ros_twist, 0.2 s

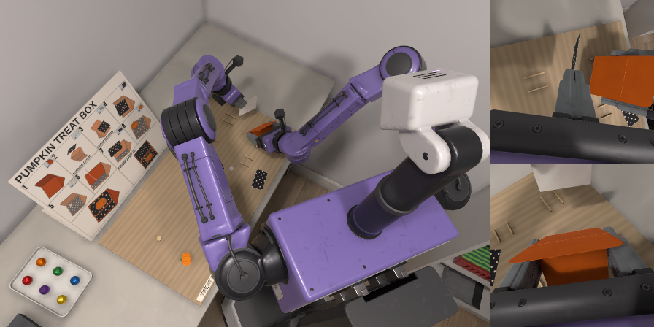R 505 -28 87, 76 14 -63, 19 -98 2, 77. L 593 15 150, -2 -53 -85, -96 -22 16, 0. Base. Camera -41 332 1074, 40 -24 -88, -37 -92 8

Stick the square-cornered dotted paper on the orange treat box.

right_twist: {linear: {x: 0.005, y: 0.026, z: 0.020}, angular: {x: 0.05, y: 0.02, z: 0.47}}
right_gripper: {position: 0.071}
left_twist: {linear: {x: -0.001, y: 0.070, z: 0.044}, angular: {x: -0.52, y: 0.23, z: 0.41}}
left_gripper: {position: 0.000}
cmd_vel: {linear: {x: 0.000, y: 0.000}, angular: {z: 0.00}}
